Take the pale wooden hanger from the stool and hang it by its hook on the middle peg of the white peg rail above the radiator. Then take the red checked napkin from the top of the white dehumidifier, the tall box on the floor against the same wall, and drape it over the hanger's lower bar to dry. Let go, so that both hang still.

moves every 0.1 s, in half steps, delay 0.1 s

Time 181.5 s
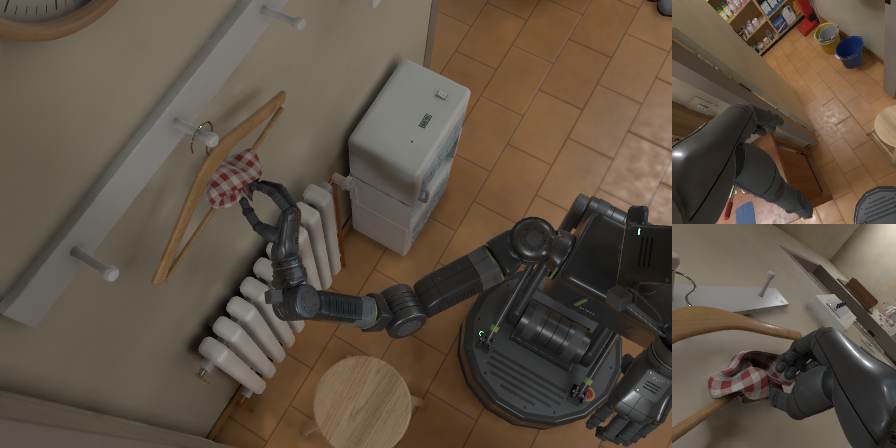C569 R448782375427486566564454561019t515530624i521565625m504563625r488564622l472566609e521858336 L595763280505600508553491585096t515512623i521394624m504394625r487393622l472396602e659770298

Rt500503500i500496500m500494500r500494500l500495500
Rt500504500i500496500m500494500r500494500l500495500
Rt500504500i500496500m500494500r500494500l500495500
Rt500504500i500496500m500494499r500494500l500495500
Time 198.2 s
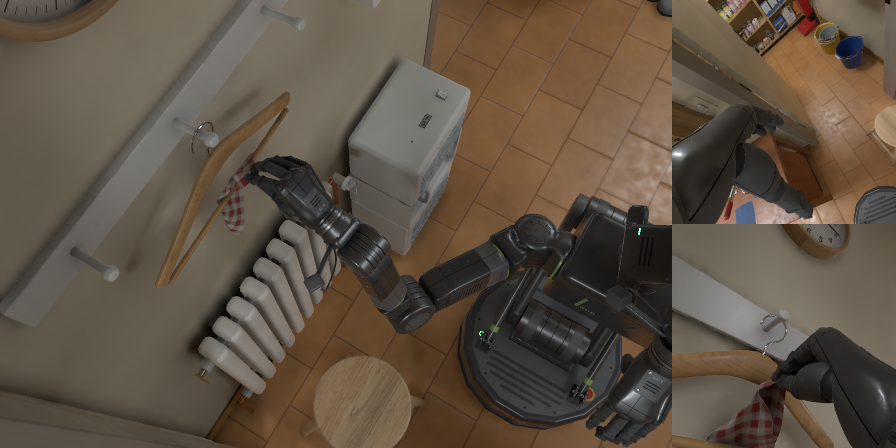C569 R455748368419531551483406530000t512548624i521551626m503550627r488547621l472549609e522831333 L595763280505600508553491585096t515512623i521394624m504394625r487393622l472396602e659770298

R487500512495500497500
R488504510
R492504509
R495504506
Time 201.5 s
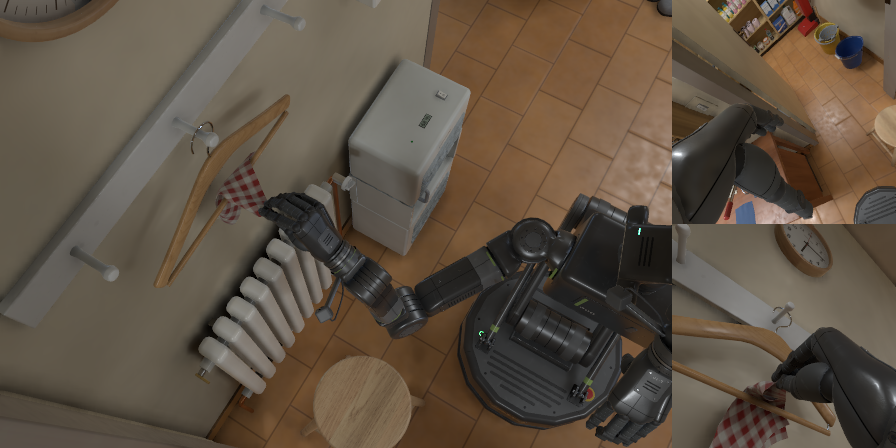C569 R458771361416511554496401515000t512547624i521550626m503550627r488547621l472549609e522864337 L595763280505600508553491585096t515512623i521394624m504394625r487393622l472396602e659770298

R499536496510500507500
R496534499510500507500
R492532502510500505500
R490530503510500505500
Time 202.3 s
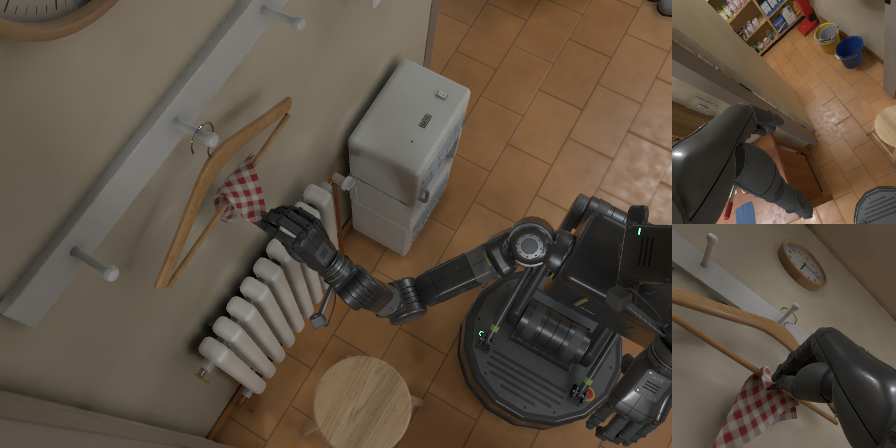C569 R455784360416497554505400501000t512547624i521550625m503550627r488547621l472549609e524881348 L595763280505600508553491585096t515512623i521394624m504394625r487393622l472396602e659770298

R487522506507500504500
R488520508506500505500
R488516508504500505500
R488514508504500505500
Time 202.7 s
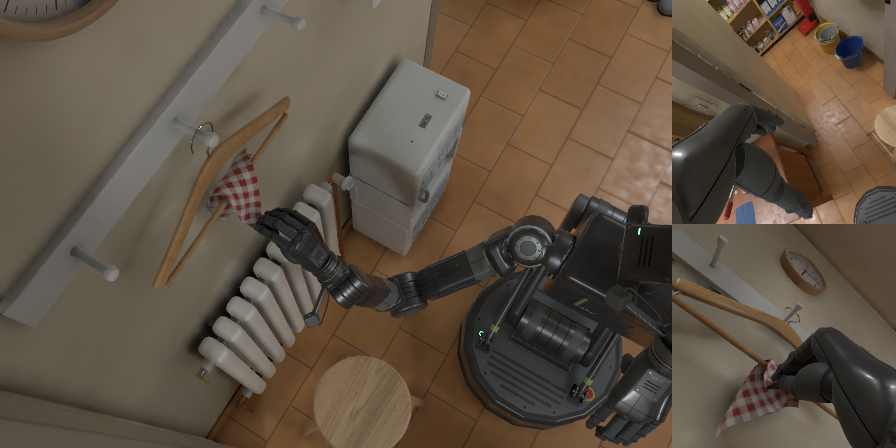C569 R452789361416491553508400495000t512547624i521549625m503550627r488547621l472549609e525886353 L595763280505600508553491585096t515512623i521394624m504394625r487393622l472396602e659770298

R488512508504500505500
R488512508
R486510510503500503500
R486510510503500503500
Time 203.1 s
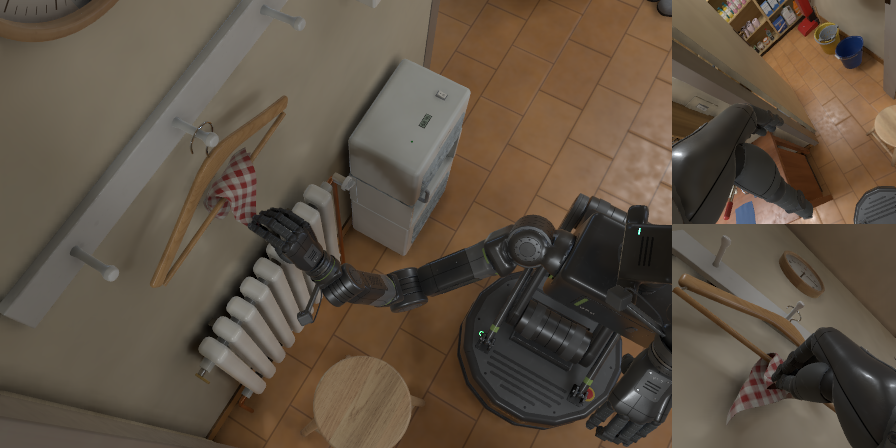C569 R449792363416487553511401493000t512547624i521549625m503550627r488547621l472549609e526888356 L595763280505600508553491585096t515512623i521394624m504394625r487393622l472396602e659770298

R488510508504500505500
R490508507
R492508507501500504500
R493506506501500504500
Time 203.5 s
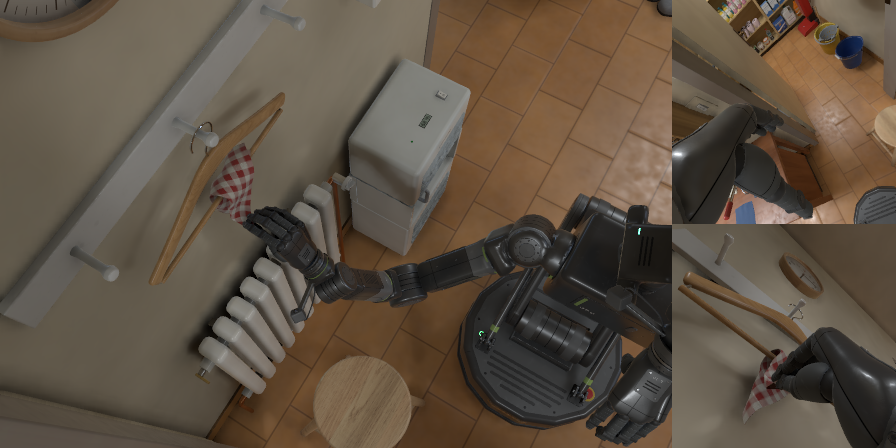C569 R446794365417484553513401491000t512547624i521549625m503550627r488547621l472549609e526889360 L595763280505600508553491585096t515512623i521394624m504394625r487393622l472396602e659770298

hold
hold
hold
hold
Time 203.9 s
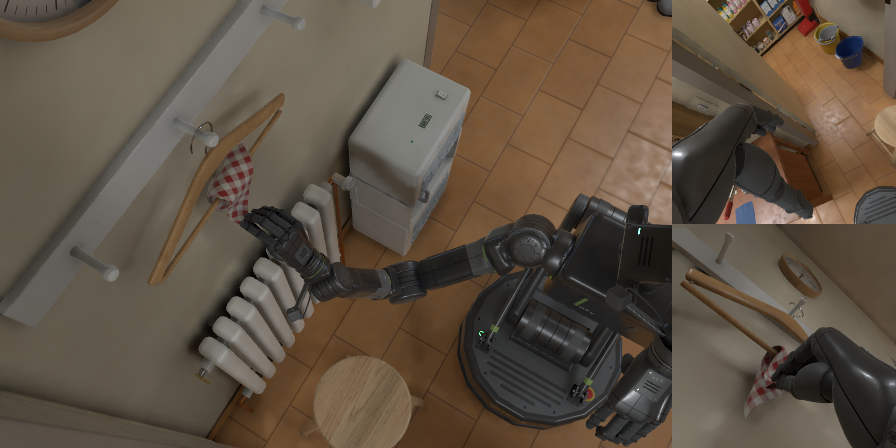C569 R445795365417483553515402491000t512547624i521550625m503550627r488547621l472549609e526890361 L595763280505600508553491585096t515512623i521394624m504394625r487393622l472396602e659770298

Rt506527487
Rt505515493i499492496m501496496r499506501l498506501
Rt503491500i500509500m500511498r499516502l498513501
Rt504481501i501522501m500516499r499519501l500524500
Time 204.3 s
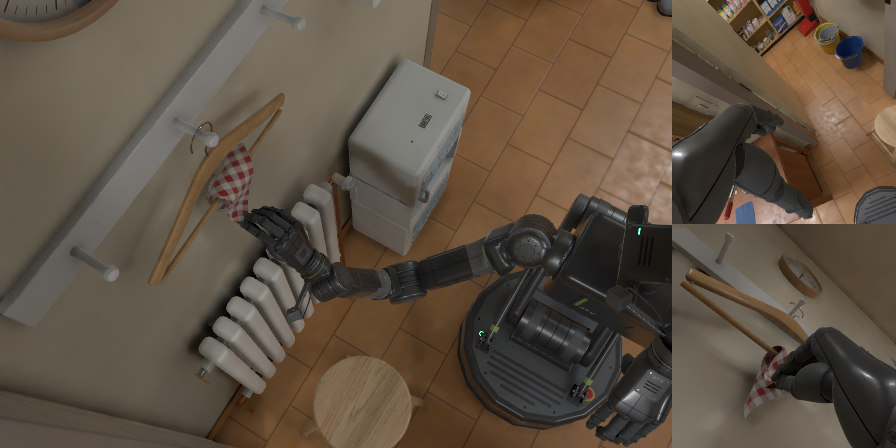C569 R445795365417483553515402491000t512547624i521549625m503551627r488548621l472550609e526890361 L595763280505600508553491585096t515512623i521394624m504394625r487393622l472396602e660770298

Rt503474501i501522500m501518500r500519500
Rt502478500i500516499m501513500r501512499
Rt500489499i499506499r501507499l501505499
Rt500497500i499501500
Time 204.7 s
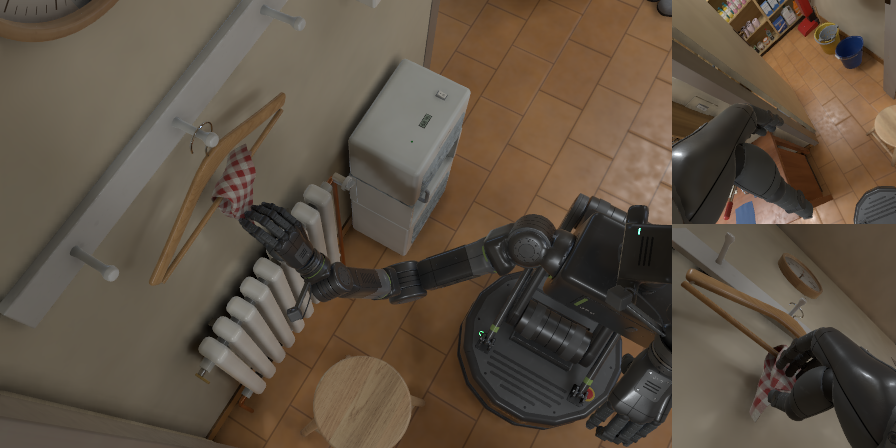C569 R445795365417483553515402491032t516524624i522572625m504570626r487570622l472573610e526890361 L595763280505600508553491585096t515512623i521394624m504394625r487393622l472396602e659770298

hold
hold
Ri500499500
hold
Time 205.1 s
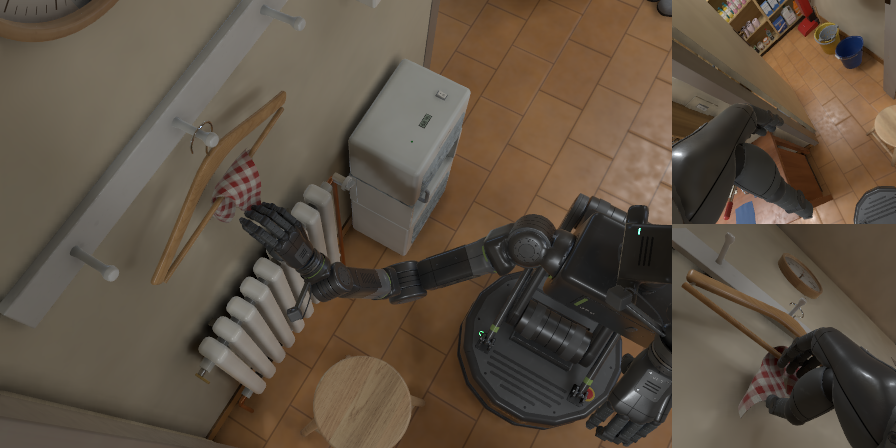C569 R445795365417483553515402491037t516521624i521573625m504572625r488573621l472575609e526890361 L595763280505600508553491585096t515512623i521394624m504394625r487393622l472396602e659770298

R504496499
hold
hold
R504498499
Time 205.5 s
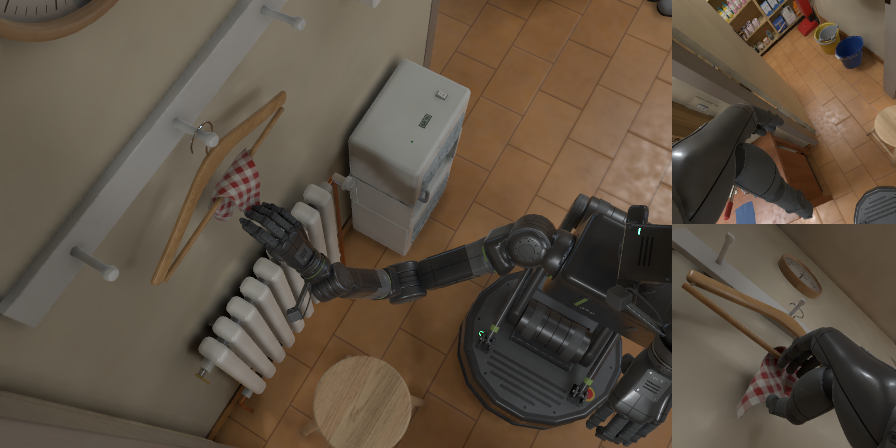C569 R445795365417483553515402491036t516521624i521572625m504573625r488573621l472575609e526890361 L595763280505600508553491585096t515512623i521394624m504394625r487393622l472396602e659770298

hold
hold
R506498498
hold
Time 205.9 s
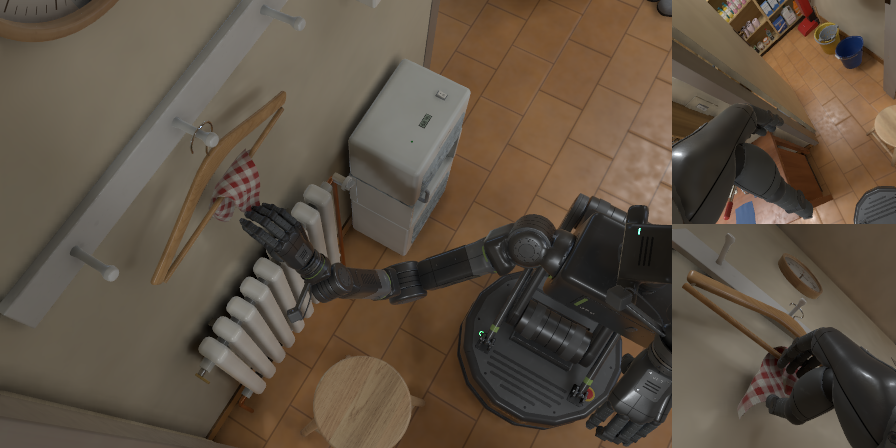C569 R445795365417483553515402491036t516521624i521572625m504573625r488573621l472575609e526890361 L595763280505600508553491585096t515512623i521394624m504394625r487393622l472396602e659770298

R508500498
R511500495499500498500
R515502494
R516504491499500498500
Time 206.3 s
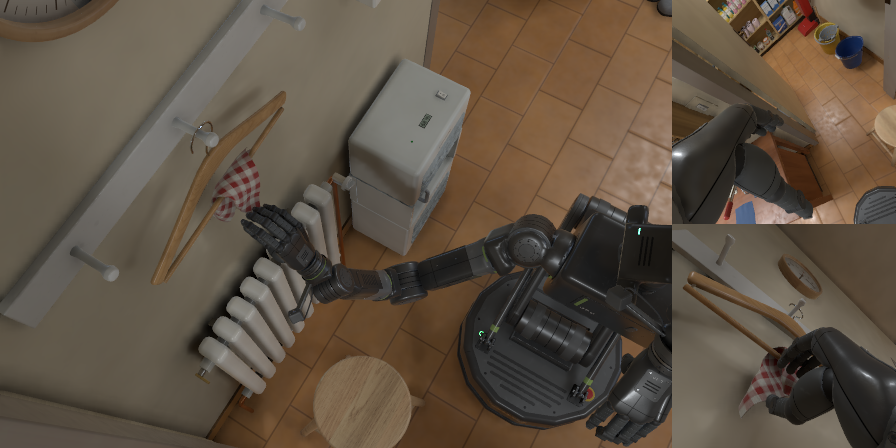C569 R446796364417483553514401491036t516521624i521572625m504573625r488573621l472575609e526891361 L595763280505600508553491585096t515512623i521394624m504394625r487393622l472396602e659770298

R518506491499500498500
R518506491
R519504492499500498500
R517504493499500498500
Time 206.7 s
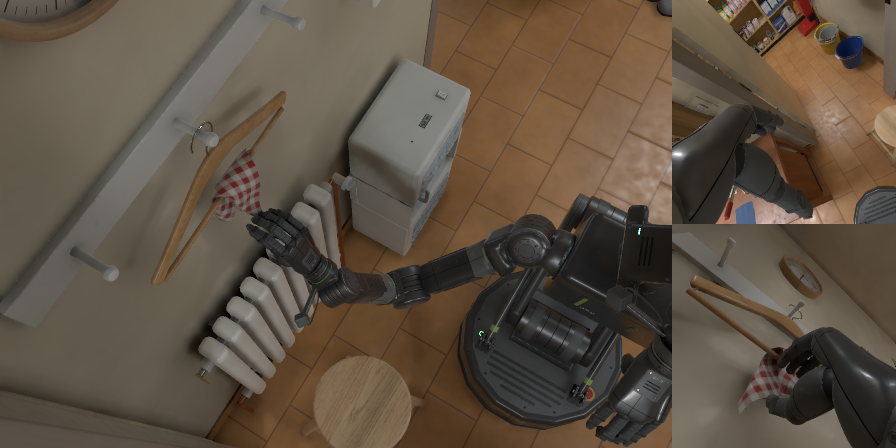C569 R448797362417484553513401491036t516521624i521572625m504573625r488573621l472575609e528892359 L595763280505600508553491585096t515512623i521394624m504394625r487393622l472396602e659770298

R515504494498500499500
R513502494498500499500
R509500495
hold
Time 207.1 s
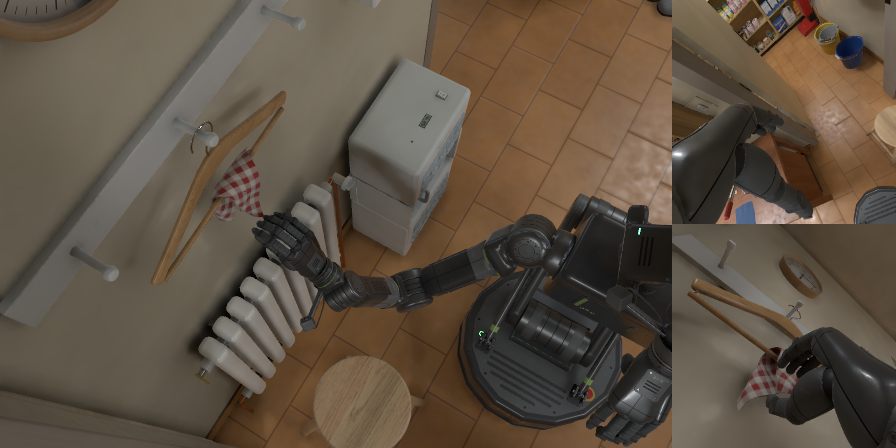C569 R451799361416486553512401492036t516521624i521572625m504573625r488573621l472575609e530894357 L595763280505600508553491585096t515512623i521394624m504394625r487393622l472396602e659770298

R504498501
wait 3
R508496498t499494500i500506500m500506500r500506500l500505500
R515496495499502498500t499489500i500511500m500511500r500511500l500509500
R524498491t500484500i500516500m500516500r500514500l500515500
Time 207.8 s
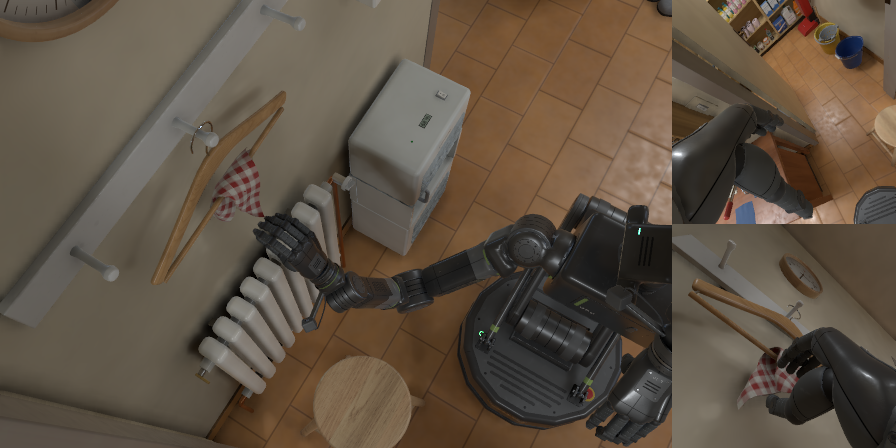C569 R451799361416486553511401492039t515520625i521574625m504574625r488574621l472576609e530894357 L595763280505600508553491585096t515512623i521394624m504394625r487393622l472396602e659770298

R534498488497504497500t500483500i500517500m500517500r500516500l500515498
R545498483497504497500t500482500i500517500m500517500r500517500l500514495
R555496480494506493500t500482498i500516499m500517500r500515500l501509496
R569492478493508492500m500512500l500507496
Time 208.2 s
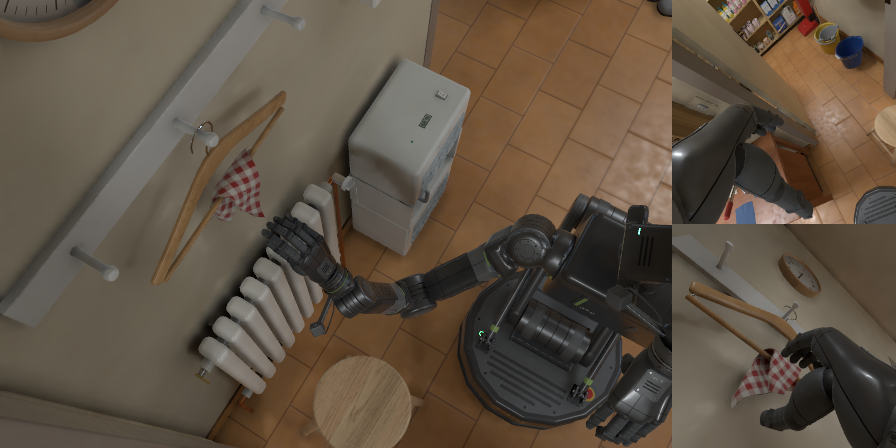C569 R457799359417489555509401494080t515499625i521595626m504594625r488594622l472594607e532896353 L595763280505600508553491585096t515512623i521394624m504394625r487393622l472396602e659770298

R579488477491510490500i500505499r500507500l500507497
R585484477490510488500r500505500l499506497
R583482478490508488500
R577482479492508488500
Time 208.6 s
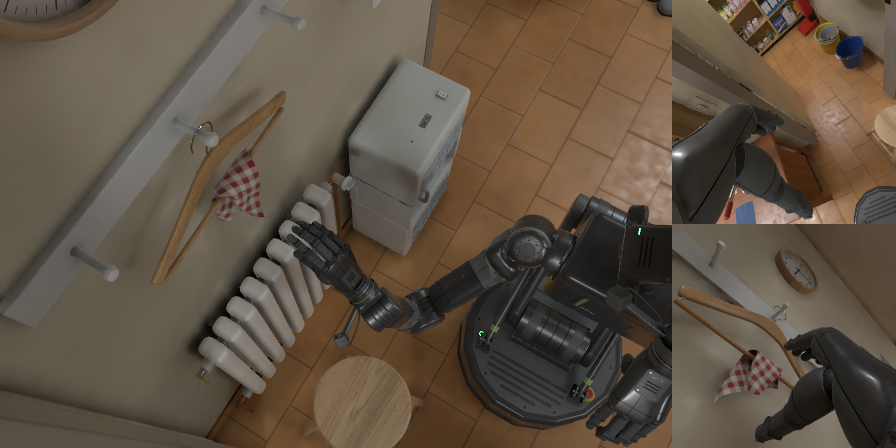C569 R470798354420497560503400499096t515488623i521605624m504606626r487606622l472602603e536896343 L595763280505600508553491585096t515512623i521394624m504394625r487393622l472396602e659770298

R568484482493508490500
R552488487493506492500
R543490491494504495500
R530492495497504497500
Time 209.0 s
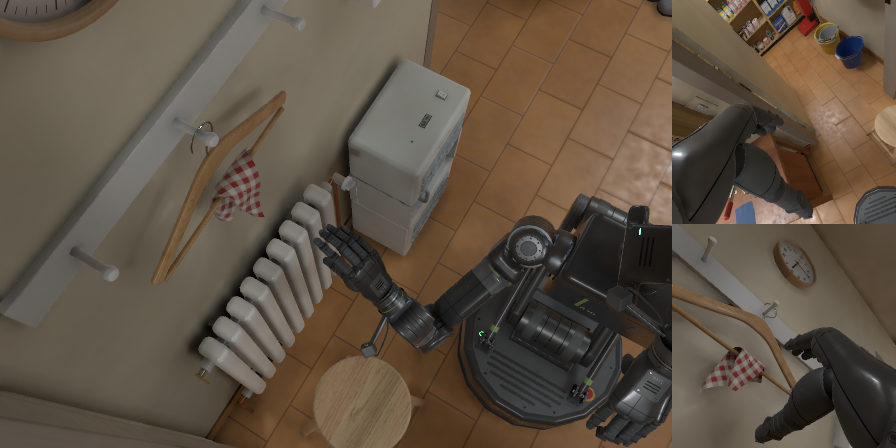C569 R483796351423506563495400504096t515488623i521605624m504606625r487607622l472604602e539892332 L595763280505600508553491585096t515512623i521394624m504394625r487393622l472396602e659770298

R522494496
hold
R506496500500500500500
hold
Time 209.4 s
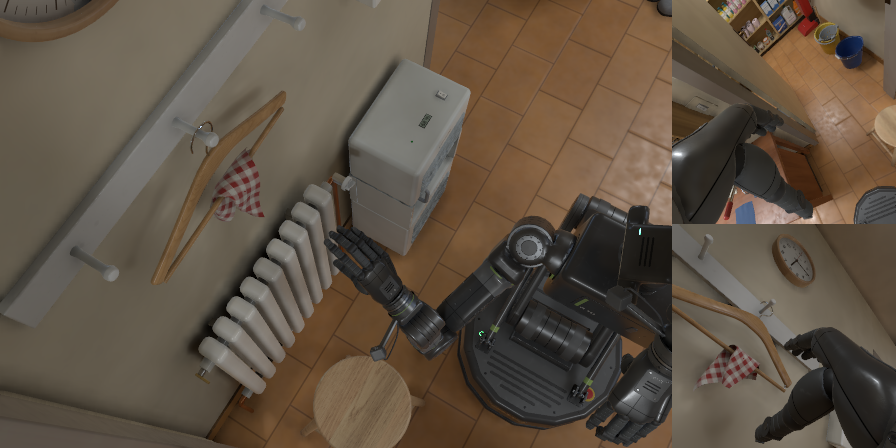C569 R487796350424508565494400505096t515488623i521605624m504606625r487607622l472604602e541892329 L595763280505600508553491585096t515512623i521394624m504394625r487393622l472396602e659770298

hold
hold
hold
hold
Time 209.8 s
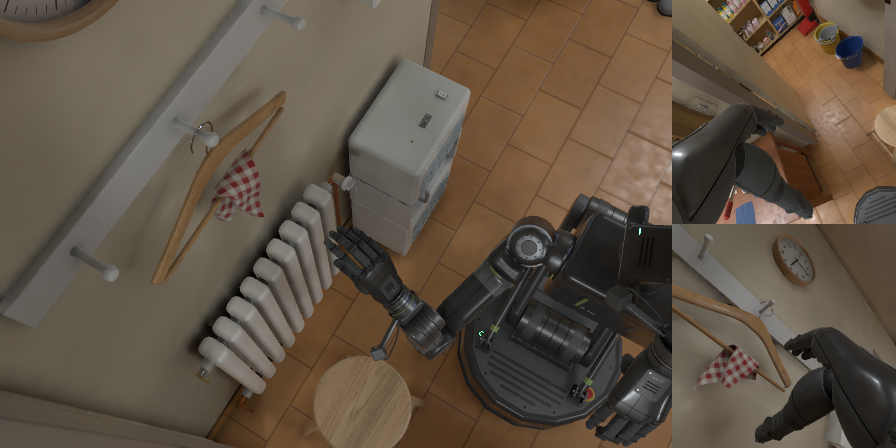C569 R487796350424508565494400505096t515488623i521605624m504606625r487607622l472604602e541891329 L595763280505600508553491585096t515512623i521394624m504394625r487393622l472396602e659770298

hold
hold
hold
hold
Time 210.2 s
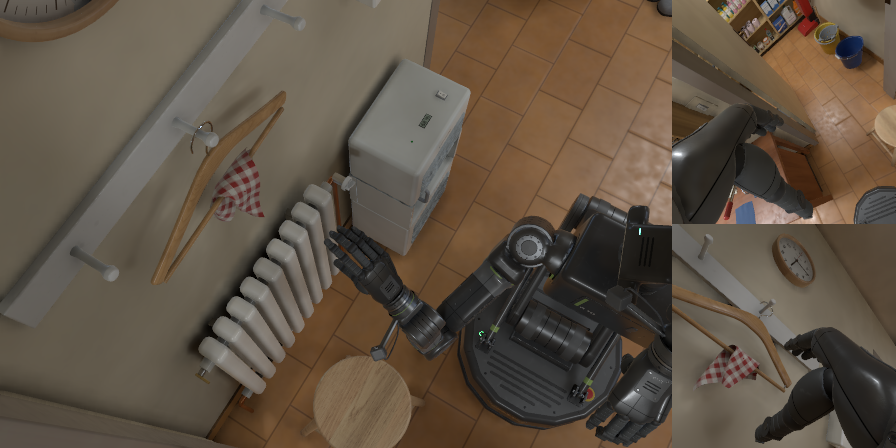C569 R487796350424508565494400505096t515488623i521605624m504606625r487607622l472604602e541891329 L595763280505600508553491585096t515512623i521394624m504394625r487393622l472396602e659770298

done
